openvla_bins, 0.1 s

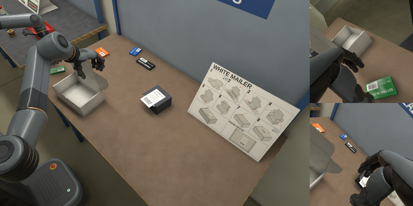R -269 -132 879, 1 63 78, 54 -66 52, 52, tips 17 13 123, 27 81 125, 6 81 124, -16 81 121. L -627 -272 1313, 1 62 78, -58 -64 51, 65, tips 17 -6 124, 27 -88 125, 6 -88 125, -16 -88 122. Base. Camera 1811, 0 -63 -78

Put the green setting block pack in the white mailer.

128 128 128 128 128 128 137 128 128 128 128 128 128 128 128 128 128 128 128 128 128 128 128 128 128 223 128 128 128 128 128 128 128 128 128 128 128 128 128 128 128
